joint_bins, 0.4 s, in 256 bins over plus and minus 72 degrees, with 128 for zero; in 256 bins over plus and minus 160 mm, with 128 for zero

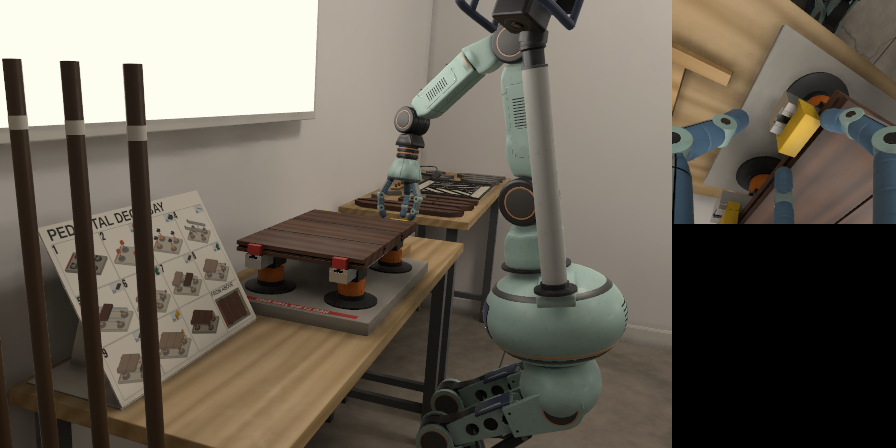R joints 18 -7 129 17 49 -117, 299 -53 162, 3 15 -99, 2 99 15, 69, tips 0 -42 147, 37 22 146, -37 21 150. Torso joints 140. Base. Camera -99 1584 499, 33 -92 -22, -94 -34 5

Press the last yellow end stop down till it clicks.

125 126 128 122 128 136 124 128 128 128 128 128 128 131 132 126 128 128 128 128
